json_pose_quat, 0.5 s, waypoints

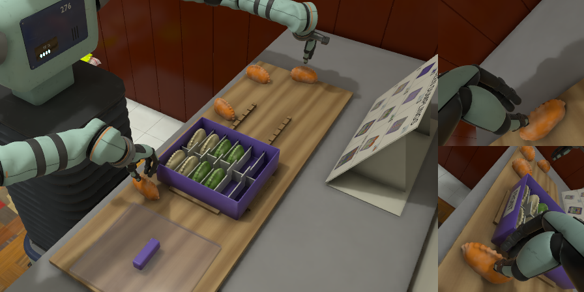R 401 -89 78, 0 0 -100, 21 98 0, 14, tips 13 26 105, 18 52 106, 3 52 105. L 530 561 102, 0 0 -100, 12 -99 0, 14, tips 13 -26 105, 18 -53 106, 4 -53 106. Base. Camera 928 -603 842, -38 62 -68, 85 53 1
{"right": {"position": [0.401, -0.089, 0.078], "rotation": [0.001, -0.106, -0.994, 0.000], "gripper": 0.014, "thumb": [0.013, 0.026, 0.105], "index": [0.018, 0.052, 0.106], "middle": [0.003, 0.052, 0.105]}, "left": {"position": [0.530, 0.561, 0.102], "rotation": [0.001, 0.998, 0.060, 0.002], "gripper": 0.014, "thumb": [0.013, -0.026, 0.105], "index": [0.018, -0.053, 0.106], "middle": [0.004, -0.053, 0.106]}, "base": [0.000, 0.000, 0.000]}

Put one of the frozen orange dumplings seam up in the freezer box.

{"right": {"position": [0.401, -0.089, 0.068], "rotation": [0.000, -0.106, -0.994, 0.000], "gripper": 0.000, "thumb": [0.013, 0.033, 0.104], "index": [0.018, 0.044, 0.105], "middle": [0.003, 0.047, 0.105]}, "left": {"rotation": [0.000, 0.999, 0.052, 0.002], "gripper": 0.015, "thumb": [0.013, -0.025, 0.105], "index": [0.018, -0.052, 0.106]}}
